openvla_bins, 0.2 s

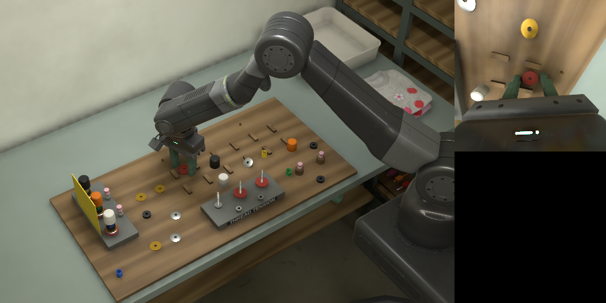R -112 39 1792, 1 71 70, -81 -41 42, 44. Base. Camera 2091, 0 -71 -70

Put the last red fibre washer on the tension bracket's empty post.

128 128 128 128 128 128 66 128 128 128
